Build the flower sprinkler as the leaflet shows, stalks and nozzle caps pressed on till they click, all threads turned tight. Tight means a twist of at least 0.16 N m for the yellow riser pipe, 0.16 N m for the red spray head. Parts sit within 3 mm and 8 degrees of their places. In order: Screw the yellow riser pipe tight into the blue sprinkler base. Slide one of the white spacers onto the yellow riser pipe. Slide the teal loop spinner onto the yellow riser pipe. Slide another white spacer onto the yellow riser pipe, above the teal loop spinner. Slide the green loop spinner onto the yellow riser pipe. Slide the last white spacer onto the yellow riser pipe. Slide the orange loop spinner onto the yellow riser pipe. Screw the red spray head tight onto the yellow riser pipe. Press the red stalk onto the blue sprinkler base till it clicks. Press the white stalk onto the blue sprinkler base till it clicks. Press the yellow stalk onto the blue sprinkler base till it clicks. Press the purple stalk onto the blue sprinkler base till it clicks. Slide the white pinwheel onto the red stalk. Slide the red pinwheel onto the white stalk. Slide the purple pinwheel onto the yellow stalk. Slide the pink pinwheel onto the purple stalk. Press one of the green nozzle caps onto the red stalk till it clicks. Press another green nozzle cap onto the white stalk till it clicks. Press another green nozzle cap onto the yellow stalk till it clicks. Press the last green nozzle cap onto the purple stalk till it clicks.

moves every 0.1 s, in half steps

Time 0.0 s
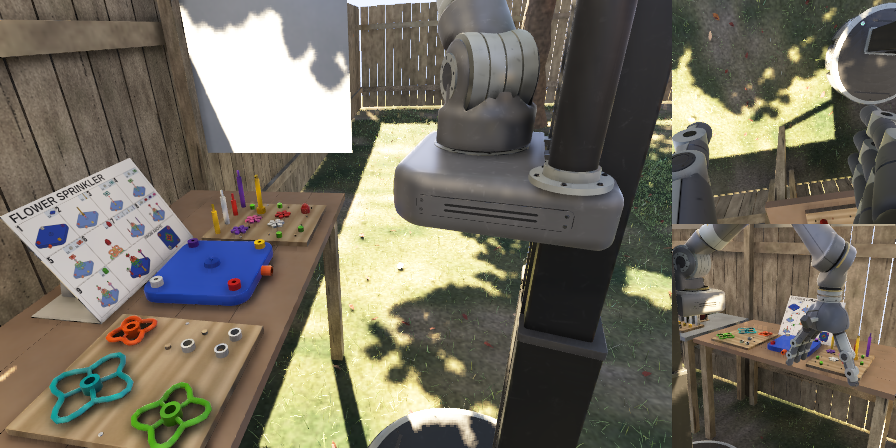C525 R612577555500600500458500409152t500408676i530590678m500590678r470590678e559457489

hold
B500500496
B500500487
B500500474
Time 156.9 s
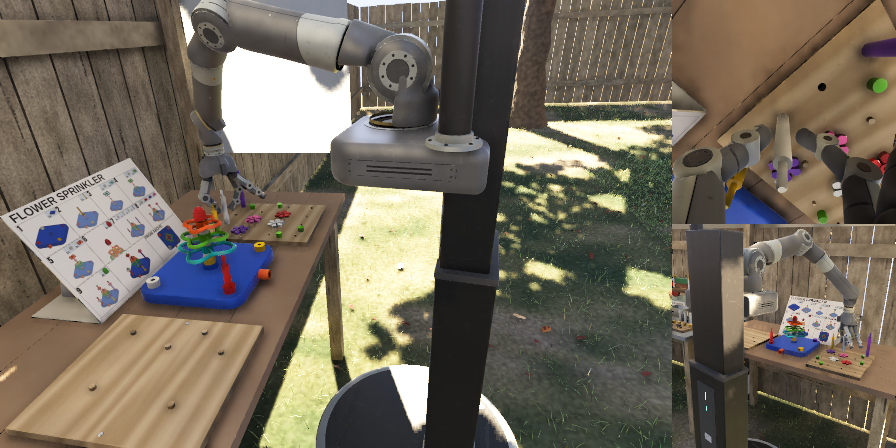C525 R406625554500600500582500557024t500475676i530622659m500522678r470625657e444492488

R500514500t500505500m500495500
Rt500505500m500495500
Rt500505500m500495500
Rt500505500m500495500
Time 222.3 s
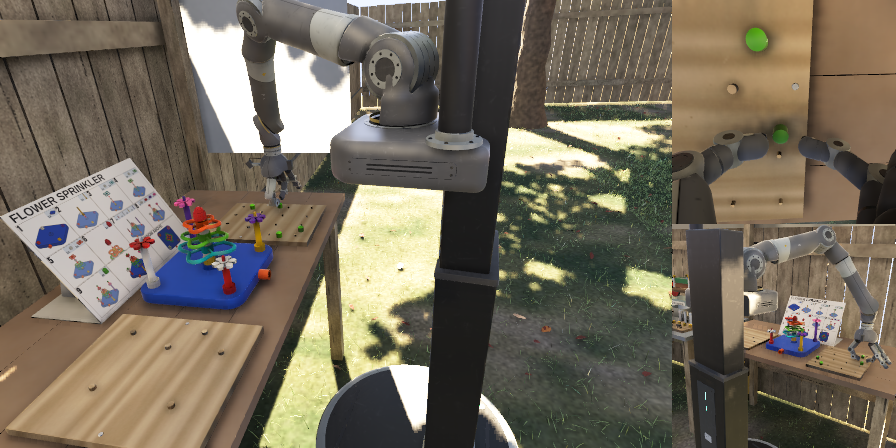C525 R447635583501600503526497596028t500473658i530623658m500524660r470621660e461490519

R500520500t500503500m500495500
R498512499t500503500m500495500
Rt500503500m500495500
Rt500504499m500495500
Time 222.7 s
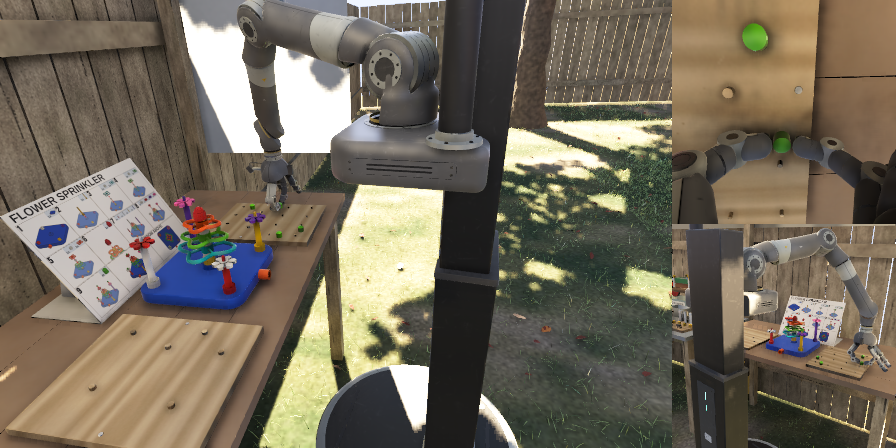C525 R447638583501600503526497596019t500476658i530623658m500518660r470620661e461492520

Rt500504499m500495500
Rt500504500m500495500
Rt500506497i500499500m500489494r500502498
Rt500513492i500496503m500479486r500499501
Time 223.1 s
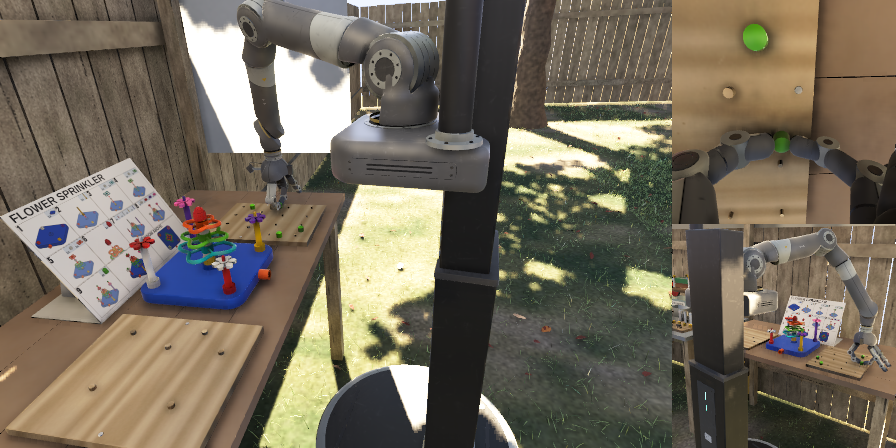C525 R447638583501600503526496596013t500479659i530623659m500515661r470620661e461492520

Rt500519488i500493506m500471478r500496504
Rt500518489i500494505m500472480r500493505
R500498500t500519489i500495504m500470480r500493505
R500486500i500495504r500492505
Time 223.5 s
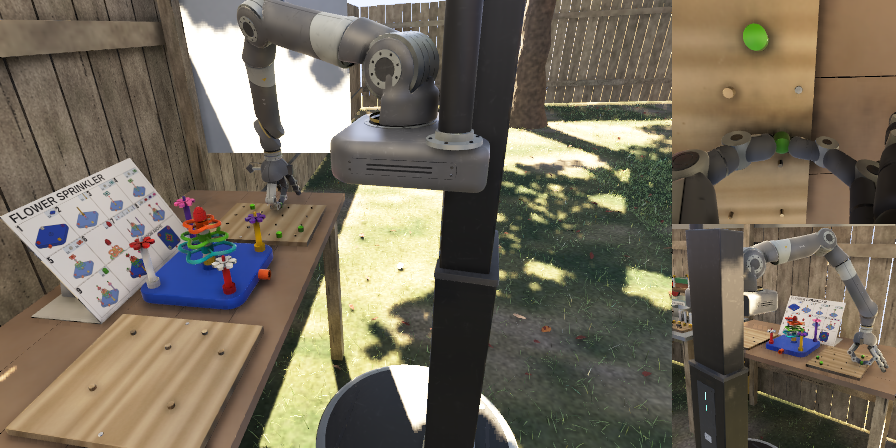C525 R447638583501600503526496596011t500480657i530613667m500514659r470613666e461492520

R501466498r500492505
R498436485i500497502r500492505
R495412465500502500500r500492505
R493406436500506500500
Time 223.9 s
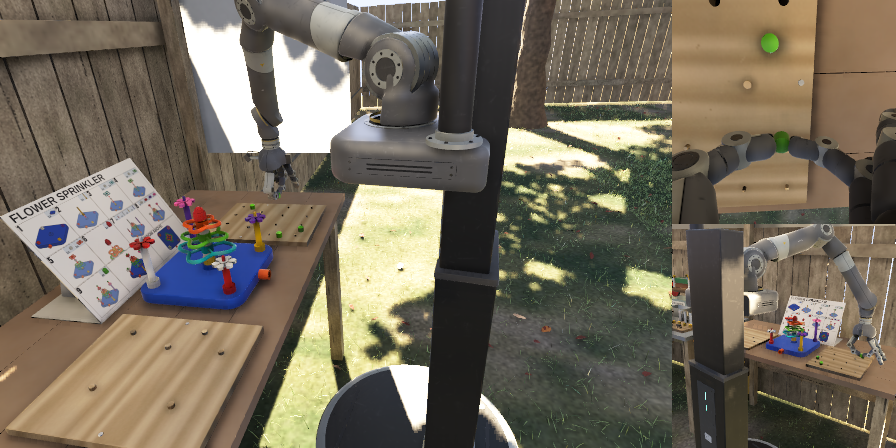C525 R446625579501600504527496596011t500480657i530607671m500514659r470604672e461480514

R492412409498506499500
R489426391499508498500
R489440383499510498500
R487452374499510498500
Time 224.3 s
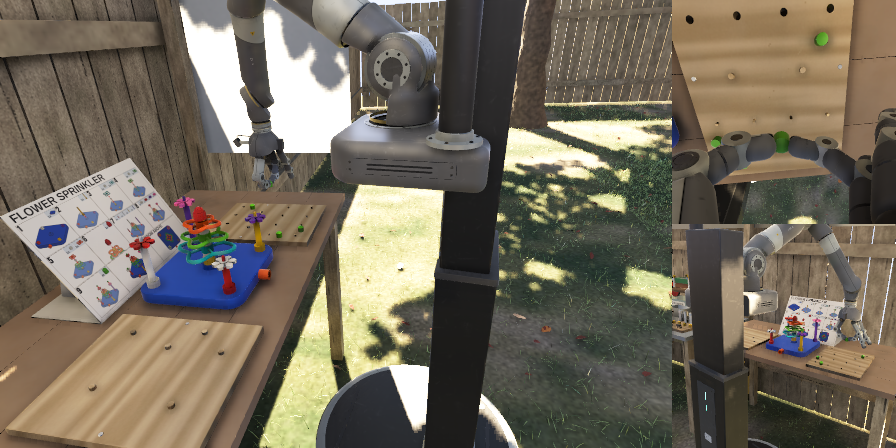C525 R444608556501600504533496594011t500480657i530606671m500514659r470600674e462461495

R488460372498508499500
R486468370498508499500
R486474370499510498500
R486480370499510498500
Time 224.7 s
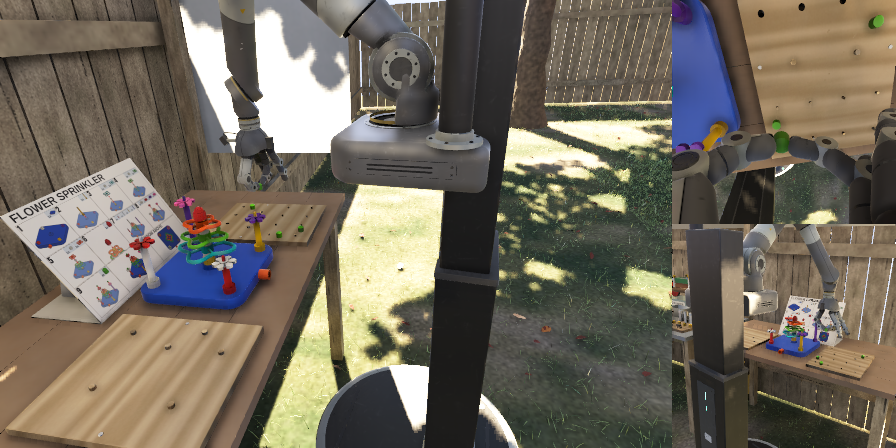C525 R441600528501600504540496592011t500480657i530606671m500514659r470600674e464450474

R487484368498510499500
R487486368498510499500
R487490368499510498500
R487494368501510498500
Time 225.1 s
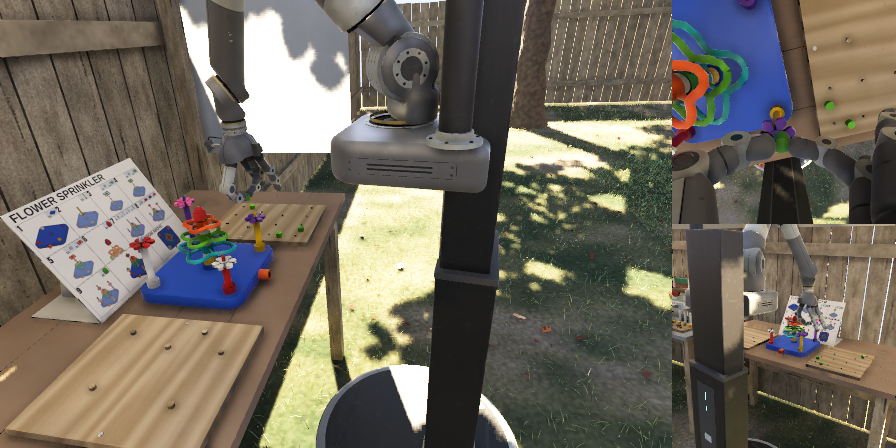C525 R438597498502600503547496588011t500480657i530606671m500514659r470600674e469445453

R485498367500510500500
R486502370498508499500
R488506372498508499500
R487514374500510500500
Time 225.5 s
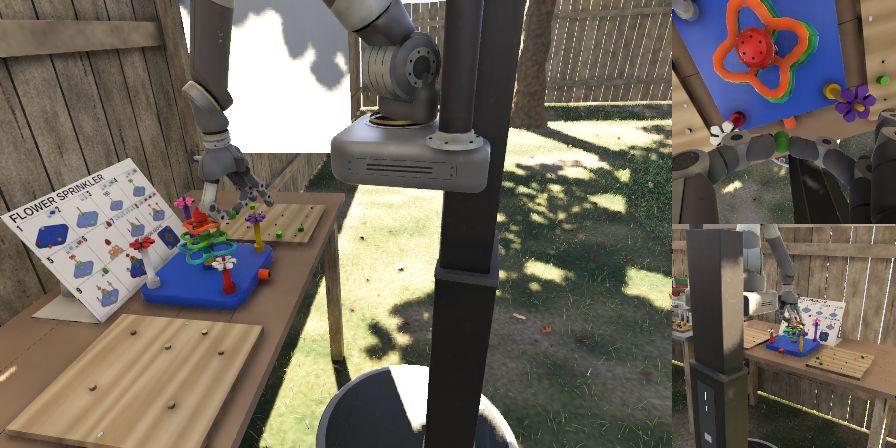C525 R435597469502600504553496585011t500480657i530606671m500514659r470600674e474445433

R488520385500508500500
R492528417498506499500
R494534453
R497536481
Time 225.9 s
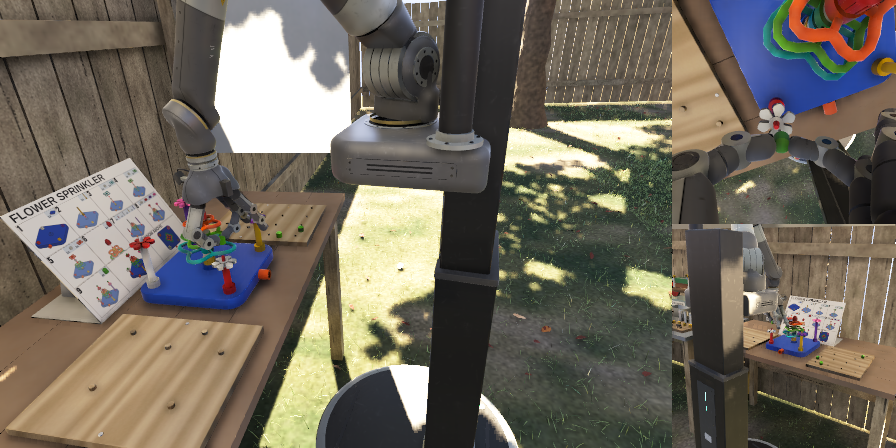C525 R433603450503600504557495582011t500480657i530606671m500514659r470600674e475450421

R500532494e480522499
R500520500499500502500
R499506502
hold
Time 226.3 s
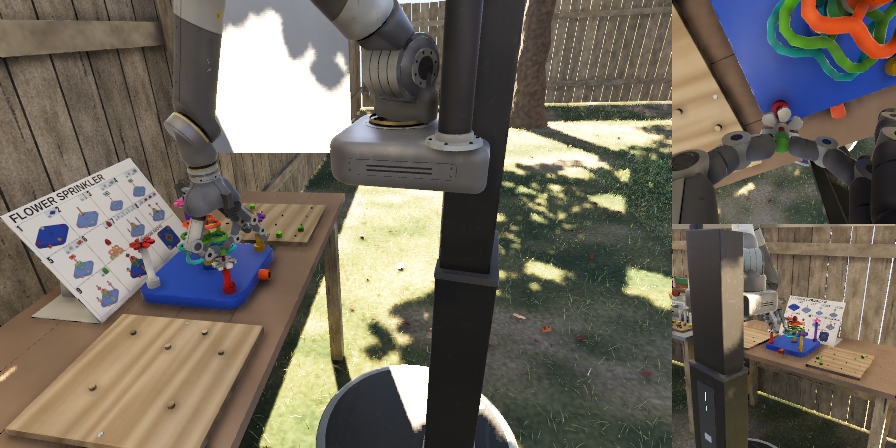C525 R433608449502600504557496582011t500480657i530606671m500514659r470600674e472453420

hold
hold
R500502500
R500504500501500498500
R500504500
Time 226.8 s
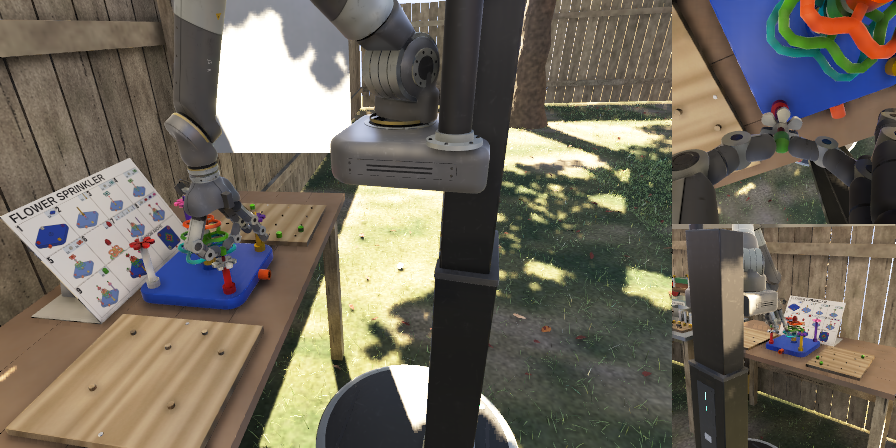C525 R433608449503600503557496582011t500480657i530606671m500514659r470600674e472453420

R500506500
R500508500
R499510502
R500510500
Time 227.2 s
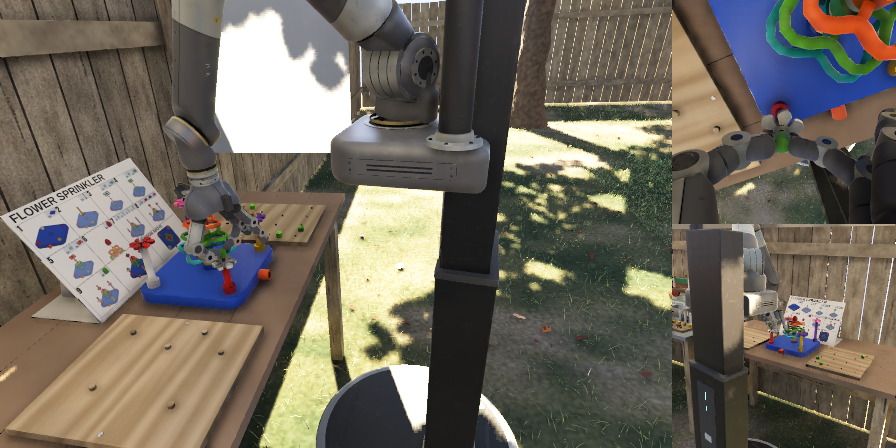C525 R433610449503600504557495582011t500480657i530606671m500514659r470600674e471455420

R500510500
R502510501
R500512500
R500512500
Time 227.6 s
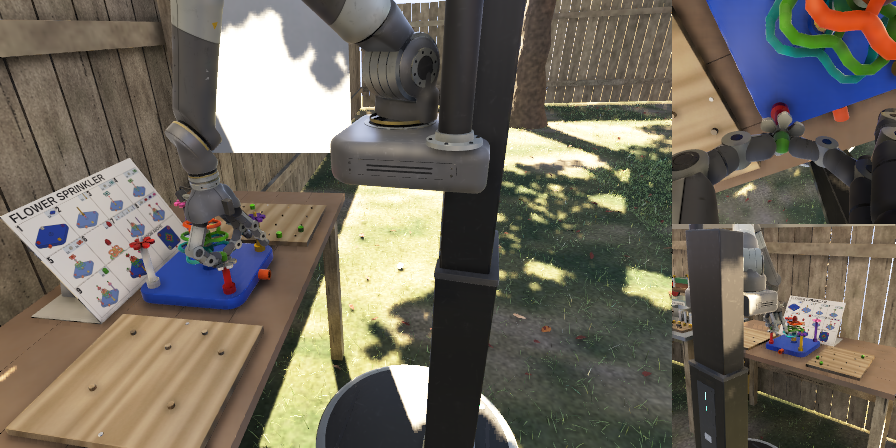C525 R433612449503600504557495582011t500480657i530606671m500514659r470600674e469456420

R500516500
R500520500
R502524501
R500526500
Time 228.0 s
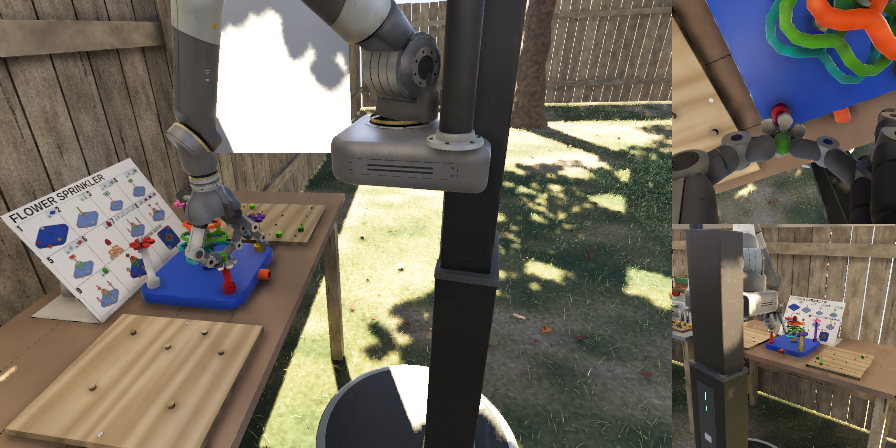C525 R433613449503600503558496582011t500480656i530606671m500515658r470600674e468456421

R500500500
hold
hold
hold
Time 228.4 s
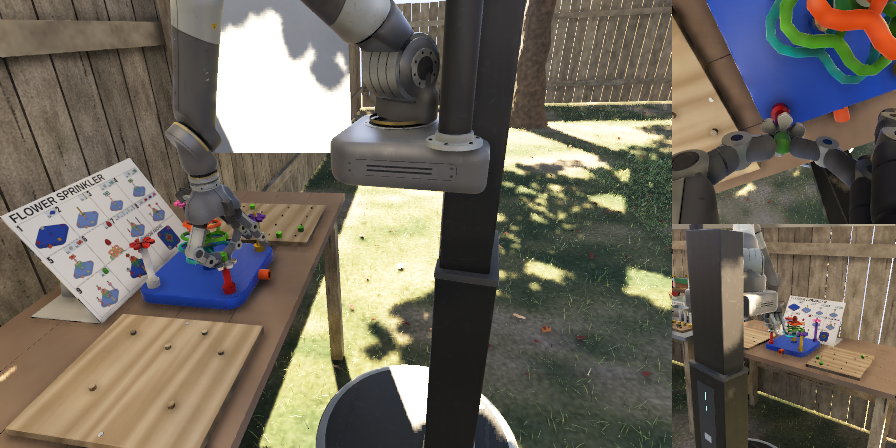C525 R433612449503600504557495582011t500480657i530606671m500515659r470600674e469456420

hold
hold
R499498502
R499494502
hold
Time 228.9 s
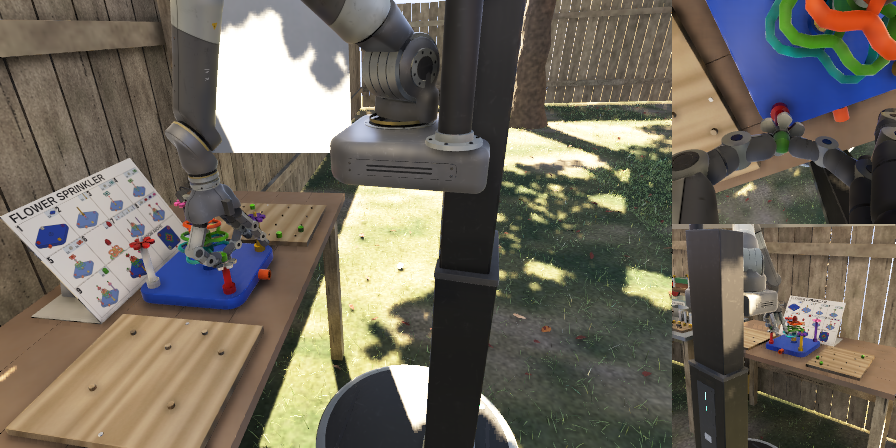C525 R433612449503600504557495582011t500480657i530606671m500514660r470600674e469456420

R500496500
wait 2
R500498500t500510495i500501499m500483491
R500500500t500499500i500501500m500499500
Rt500498500i500501500m500501500
R500498500t500497500m500502500
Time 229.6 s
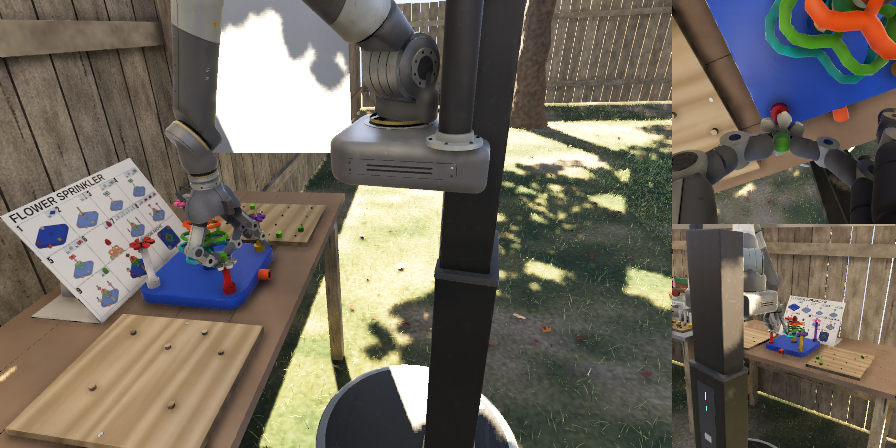C525 R433612449503600504557495582014t500478658i530606672m500515661r470600674e469456420

R500486500t500497499m500503499
R500468500t500493500i500505497m500509499r500507496
R502442501t500491500i500508495m500512499r500514491
R501426502t500494500i500513490m500510500r500514491
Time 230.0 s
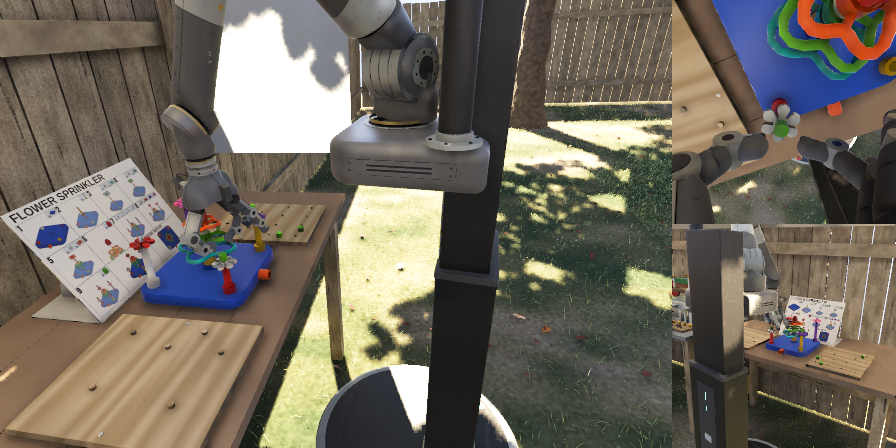C525 R433602449503600503558496582031t500471657i530612668m500525659r470609669e475451420

R500434515i500511491r500513490
R497450532502498499500i500509493r500512491
R493466569501494498500i500509492r500509492
R491476599500490500500t500500501i500509492r500506495
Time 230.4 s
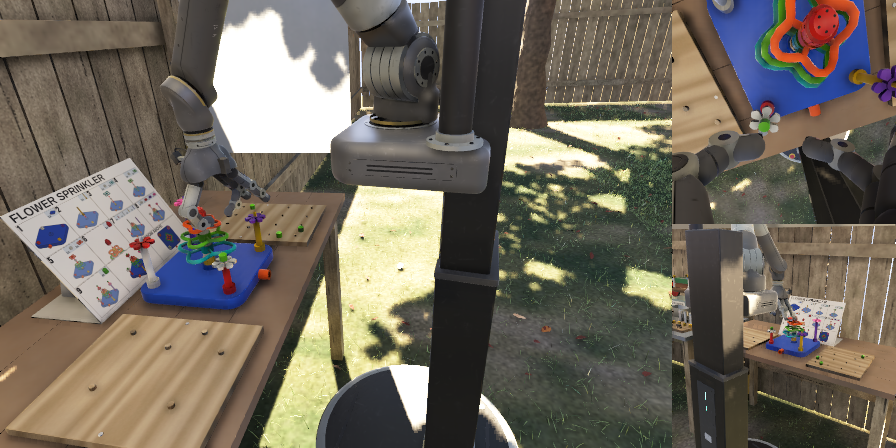C525 R432592460503600504555495584036t500469657i530619662m500529660r470622659e481444424

R491486622500488500500i500505496
R489492630500488500500i500505496
R488496632500488500500i500504496
R488500632500488500500i500502498
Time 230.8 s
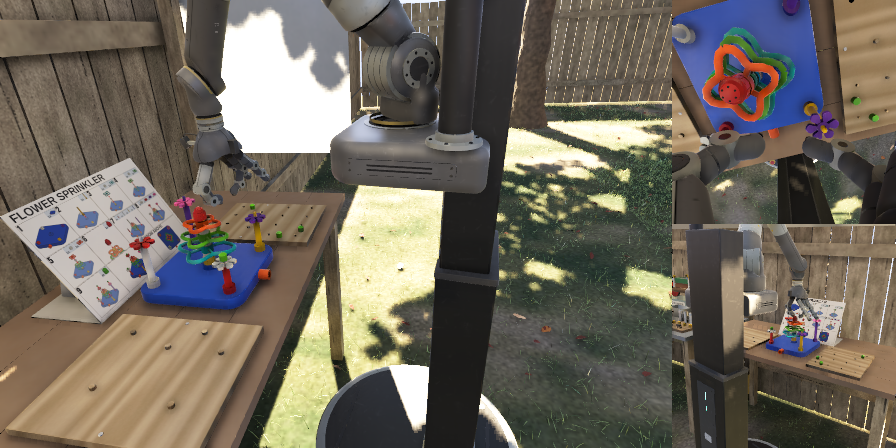C525 R430590489502600504546496589036t500469658i530623659m500529660r470624657e473444441

R490504632500488500500i500502498
R490508632500488500500i500504496
R489512630502488501500
R488516632501488502500
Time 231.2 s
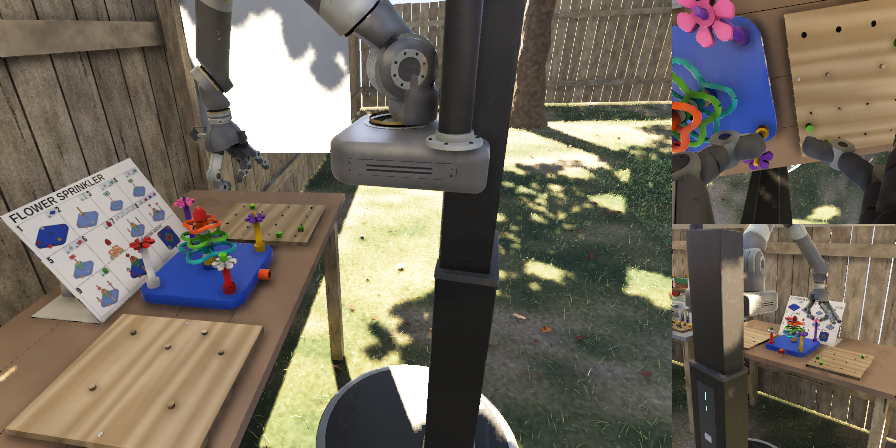C525 R427593518502600504537496593036t500469658i530622659m500529660r470624657e465449460

R489520630499488502500
R491524630499490502500
R490530626501490502500
R490534626502488501500
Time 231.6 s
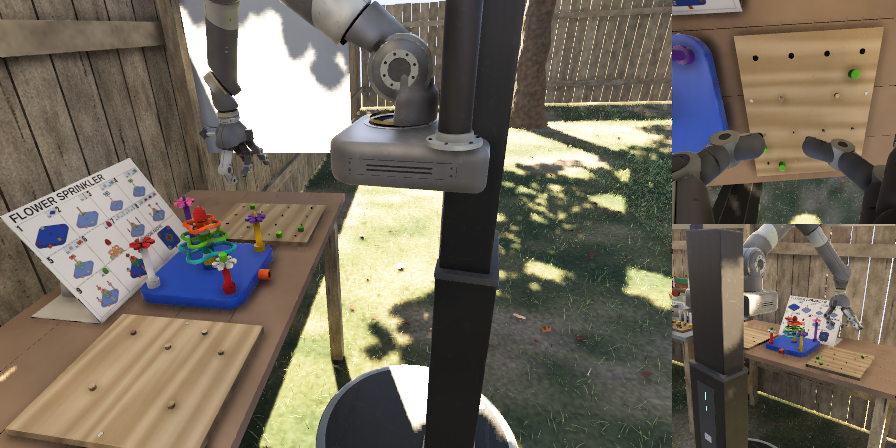C525 R425599547502600503529496596036t500469658i530622659m500529660r470624657e459459480

R489542623502488501500
R490552620501490502500
R490566611501490502500
R491578601501490502500
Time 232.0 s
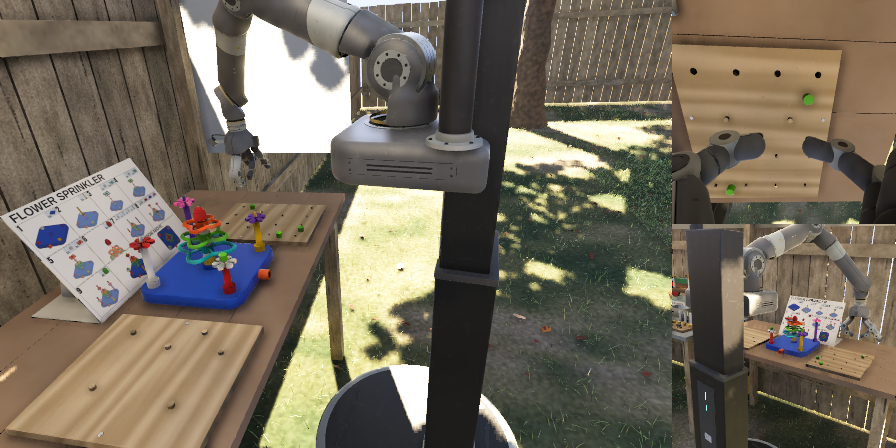C525 R423612573502600503521497598036t500469658i530622659m500529660r470624657e455476501

R491588576501494502500
R494588550501496502500
R496568524
R498542508
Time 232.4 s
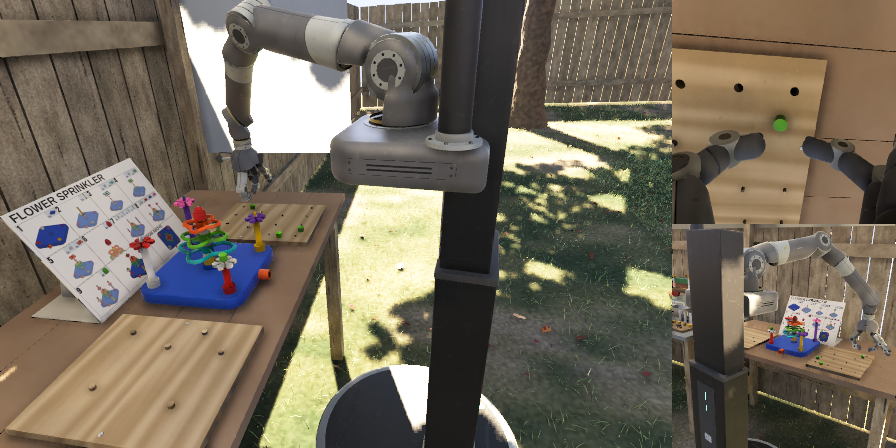C525 R423628583501600503518497598036t500469658i530622659m500529660r470624657e455495513

R496518499
hold
R498500499
hold
hold
